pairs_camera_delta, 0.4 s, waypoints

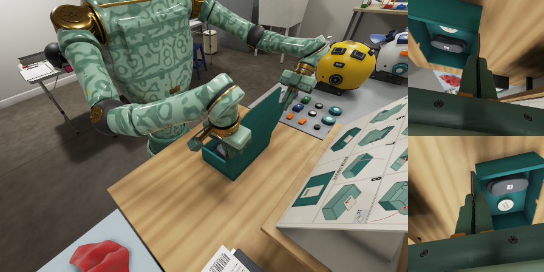R 73 48 524, 20 58 79, -74 -44 51, 2. L 296 -108 691, -38 88 27, 70 47 -54, 2. Base. Camera 591, -7 -72 -69

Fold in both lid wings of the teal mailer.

R: position x=-3 y=-3 z=+3 rotation rx=+2.1 ry=+7.3 rz=+9.6 grip=-2 | L: position x=-7 y=-4 z=+4 rotation rx=+0.3 ry=-9.0 rz=-7.3 grip=-2 | base forward=+0 left=+0 turn_left=+0.0
